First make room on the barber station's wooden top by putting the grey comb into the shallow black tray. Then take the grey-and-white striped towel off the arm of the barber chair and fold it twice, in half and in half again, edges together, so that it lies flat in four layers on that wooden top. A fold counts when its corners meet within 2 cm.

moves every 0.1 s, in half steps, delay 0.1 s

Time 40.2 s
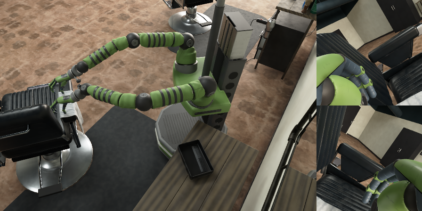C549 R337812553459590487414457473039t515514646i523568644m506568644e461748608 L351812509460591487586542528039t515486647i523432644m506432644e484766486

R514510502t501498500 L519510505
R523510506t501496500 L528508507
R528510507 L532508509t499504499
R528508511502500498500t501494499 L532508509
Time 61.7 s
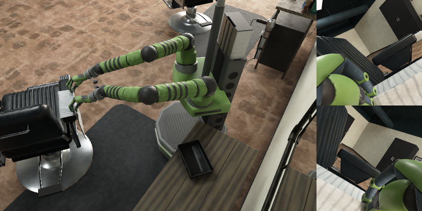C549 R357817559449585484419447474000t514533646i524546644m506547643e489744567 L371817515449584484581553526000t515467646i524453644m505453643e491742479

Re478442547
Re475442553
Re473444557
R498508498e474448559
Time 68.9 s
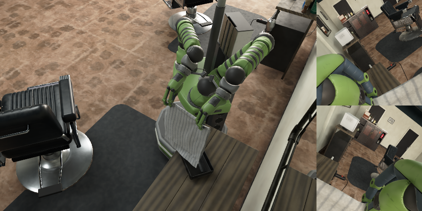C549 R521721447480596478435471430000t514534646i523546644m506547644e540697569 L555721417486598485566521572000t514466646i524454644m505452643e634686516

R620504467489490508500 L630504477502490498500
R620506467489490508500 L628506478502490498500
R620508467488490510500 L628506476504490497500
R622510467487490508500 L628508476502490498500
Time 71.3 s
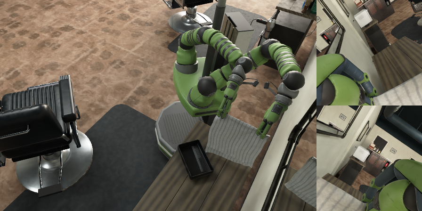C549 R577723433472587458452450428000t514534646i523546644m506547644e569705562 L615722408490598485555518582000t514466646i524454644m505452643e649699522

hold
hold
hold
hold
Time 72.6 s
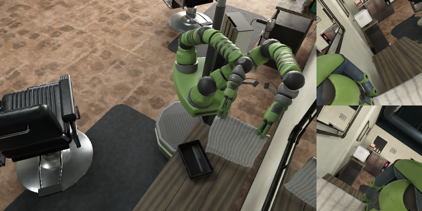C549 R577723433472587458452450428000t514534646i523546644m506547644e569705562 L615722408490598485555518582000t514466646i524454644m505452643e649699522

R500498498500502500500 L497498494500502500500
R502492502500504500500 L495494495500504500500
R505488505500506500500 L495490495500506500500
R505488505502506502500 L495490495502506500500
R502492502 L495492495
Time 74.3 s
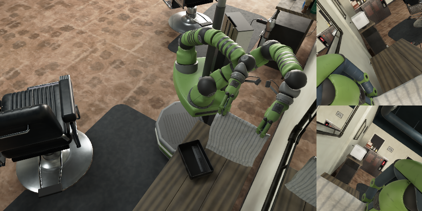C549 R578720435471587460450450430000t514534646i523546644m506547644e571706562 L614719408490599486557517580000t514466646i524454644m505452643e649699520

R497524496504500497500e508486513 L499526496
R497546494507500493500e504488511 L500550498
R497564494511500492500e499490508 L500568498
R497568496512500490500 L502572500
R500566500514500489500 L502570502
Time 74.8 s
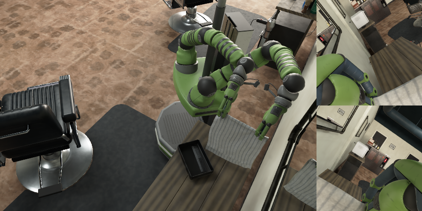C549 R578727435473589463448455428000t514534646i523546644m506547644e571706562 L614727408490599486557517580000t514466646i524454644m505452643e651701522

R502562502514500489500 L505566507502502498500
R505556505516500489500 L508560511503502495500
R508554509518500487500 L510558512505500495500
R513556514520500484500 L515558518506500497500
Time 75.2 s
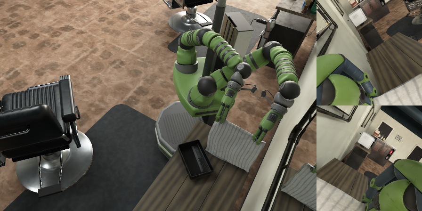C549 R579737436478593470446463425000t514534646i523546644m506547644e569707561 L615736409491599487558516580000t514466646i524454644m505452643e653703524

R514560520522500484500 L518562523506500497500
R518562523524500484500 L521562529506500497500
R521562525524500484500 L524562530505500495500
R521560527524500484500 L524562532507500495500
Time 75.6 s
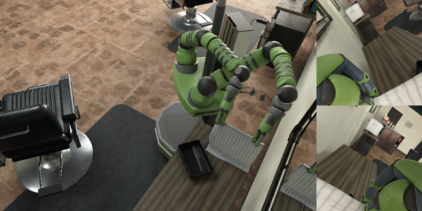C549 R582748441488598483443480421000t514534646i523546644m506547644e566709559 L619748414493599490558512580000t514466646i524454644m505452643e655706529

R524558530522500484500 L524562534509500492500
R524556534522500484500 L527560538513500492500m500504498
R529556538520500486500e498480514 L529558538516500489500
R529556540518500487500e499478516 L529556540516500489500
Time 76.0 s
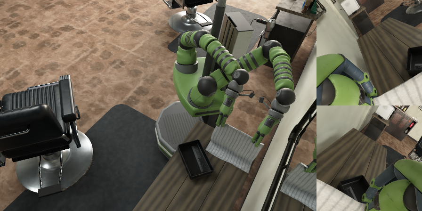C549 R587758448498600496441495419000t514534646i523546644m506547644e564709558 L624758421497600496559505581000t514466646i524454644m505452643e655707534

R532554541516500489500 L531556539516500487500
R529552540516500489500 L530552542516500489500
R529548540514500489500 L529548540514500489500
R529542538512500490500 L529542540512500490500
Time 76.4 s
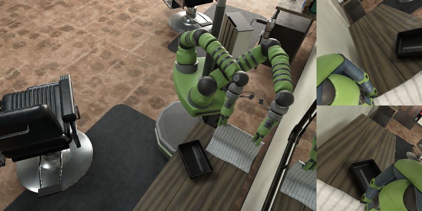C549 R593766456504600505442507419000t514534646i523546644m506547644e563707560 L630767429504600505559493581000t514466646i524454644m506452643e654706537

R527538540511500492500 L529538540511500492500e503514538
R527532538511500494500 L529534538511500492500e503514538
R526530534509500494500 L526530532509500494500
R518522521 L516520522507500495500
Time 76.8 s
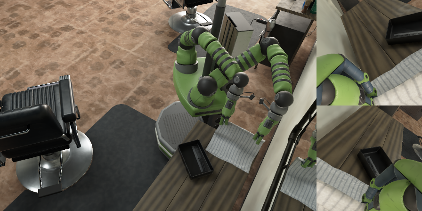C549 R598772463508599511442514420000t514534646i523546644m506547644e562705561 L635772436508599511558486580000t514466646i524454644m506452643e654707540

R508512509504500497500
hold
R497502496
hold
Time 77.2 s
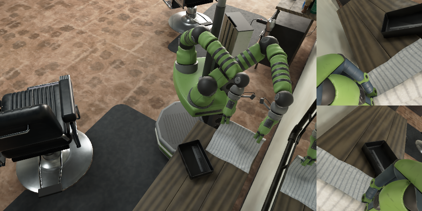C549 R600774466510599514442517420000t514534646i523546644m506547644e561705562 L637774439510599514558483580000t514466646i524454644m506452643e653707541

hold
hold
hold
R499502496
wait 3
R484504478506494497500 L484504478506498497500
R468506459509490494500 L469506463509496494500
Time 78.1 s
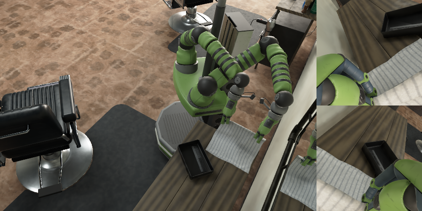C549 R600774466510599514442517420000t514534646i523546644m506547644e561705561 L637774439510598514558483580000t514466646i524454644m506452643e653706540

R457518442513486492500 L458518446514496489500
R457528440509484492500 L458530444514496489500
R462542446504482497500 L462542448514496489500
R465548449498480500500 L465550451513498492500
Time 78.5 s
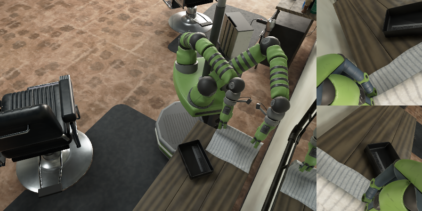C549 R595776458513597520449524418000t514534646i523546644m506547644e559714555 L632776433514597521555475580000t514466646i524454644m506452643e650700529

R467554451496480503500 L465556453513498492500
R469556453494482503500 L467558453511498492500
R472552458494484501500 L470554456509498492500
R475546462494488499500 L475548462
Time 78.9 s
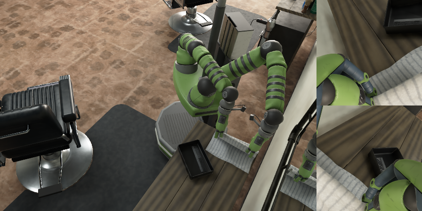C549 R589784451509597520458522412000t514534646i523546644m506547644e557722550 L627784425519594529552466578000t514466646i524454644m506452643e645695514

R478540465495490497500 L478542465
R478540467495490495500e493514493 L480540467498500500500e512512478
R478540467495490495500 L480538467496500503500
R478538465495492495500 L480538469
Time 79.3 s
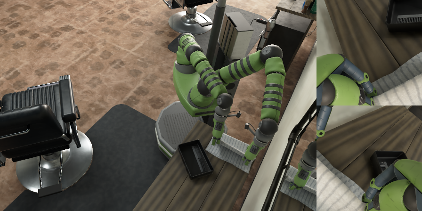C549 R585792444509598518466520408000t514534646i523546644m506547644e554728547 L622792419520593531551463578000t514466646i524454644m506452643e643696502

R478536467497492494500 L478538469496500503500
R480534469497492494500 L481536471
R486524478 L486526480
hold
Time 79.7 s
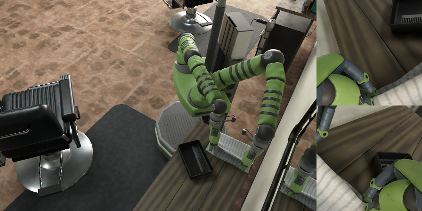C549 R581798439512598516471519406000t514534646i523546644m506547644e552734544 L619798414519594529552465578000t514466646i524454644m506452643e643698496

R497506492
hold
L499504496
hold
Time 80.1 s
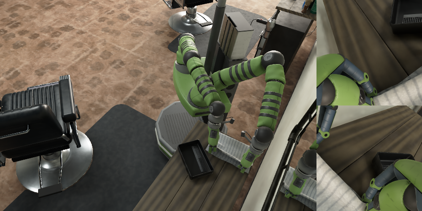C549 R581799438512598515472518406000t514534646i523546644m506547644e552735544 L619799413519594529552466578000t514466646i524454644m506452643e643698496

Rt502510499i498494497m500498498 Lt501491499i498506497m500502499
Rt501496501i500507500m501509500 Lt501505500i499493499m501491500
Rt501480501i500517500m500516500 Lt501520500i500483499m501479500
Rt501474500i501523500m500520500 Lt501526500i500477500m500482500
R499502496t500479499i500521500m500515500 Li500480501m500484501
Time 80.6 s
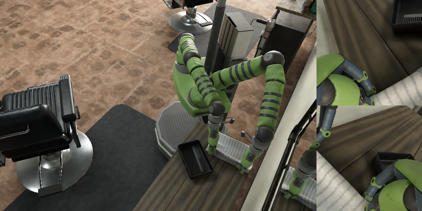C549 R581799438512598516471518406021t515523647i523558644m506559644e552735544 L619799413519594529552466578023t515478647i523442643m506438643e643698496

Ri500512500m500511500 Lm500492500
Ri499504500 Lm500495500
Rt500499500
hold
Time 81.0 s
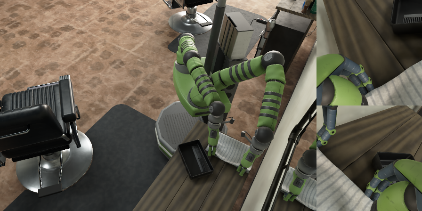C549 R581799438512598516472518406050t515508646i523573644m506573644e551734544 L619799413519594529552466578050t515492646i523427644m506427644e643698496

R499500496 L498502498
R499498494 L497500496
R499494494 L497496496
R497494492 L497494494
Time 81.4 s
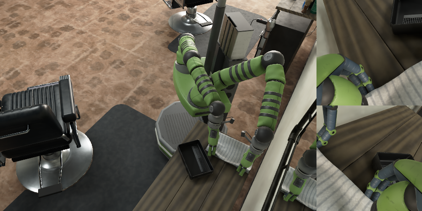C549 R581798438512598515471518406051t515508646i523573644m506574644e552734544 L618798413519594529552466578050t515492646i523427644m506427644e643698496

R497494494 L497494494
R497492494 L497494496
R499490496 L500492498
R499486496 L500488500
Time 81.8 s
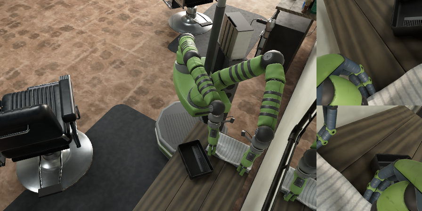C549 R580797438512598516472518406051t515508646i523573644m506574644e552734544 L618797413519594529552466578050t515492646i523427644m506427644e642697496

R500480500 L500482500
R500470502 L500472502
R503458506 L503460506
R504442513 L505442515
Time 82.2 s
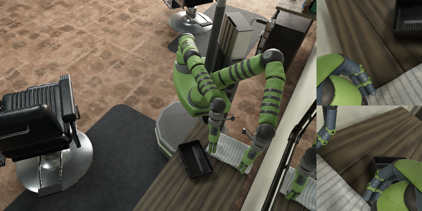C549 R581791439512598515471518406051t515508646i523573644m506574644e552732545 L619791414519594528552466578050t515492646i523427644m506427644e642696499

R508424525 L511424527
R511408543 L516410544
R517402560e486392559 L522404559e516496605
R521406575 L529408574
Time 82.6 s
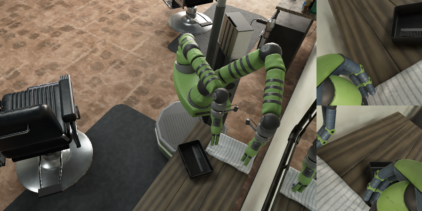C549 R582779445512598515472518406051t515508646i523573644m506574644e550724549 L621779419519594528552466579050t515492646i523427644m506427644e642694507

R526416589 L535418585
R526434589 L535434585
R522452579 L530452578
R516472556 L520472555
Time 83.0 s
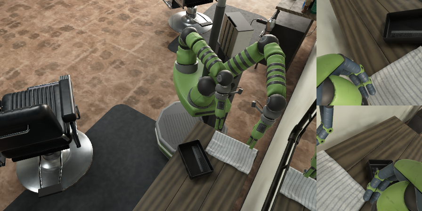C549 R587764460512598515471518406051t515508646i523573644m506574644e546706560 L627764434519594528552466579050t515492646i523427644m506427644e644694525

R509488529 L511488529
L503498508
R500502498
hold
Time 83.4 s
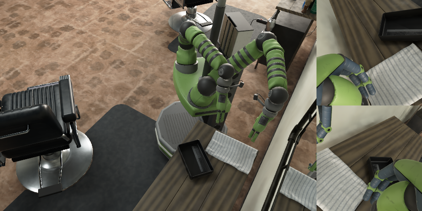C549 R589761465512598515471518406051t515508646i523573644m506574644e545700566 L629761439519594528552466578050t515492646i523427644m506427644e644695533

hold
hold
hold
hold
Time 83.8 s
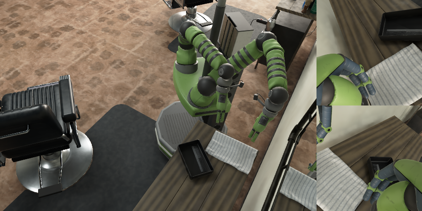C549 R589761466512598516472518406051t515508646i523573644m506574644e545700566 L629761439519594529552466578050t515492646i523427644m506427644e644694533

hold
hold
hold
hold
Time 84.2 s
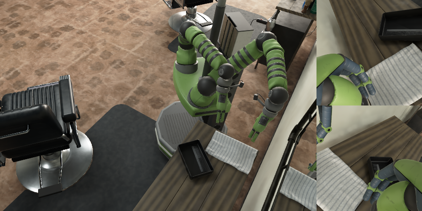C549 R589761466512598516472518406051t515508646i523573644m506574644e545700566 L629761439519594529552466578050t515492646i523427644m506427644e644694532

done
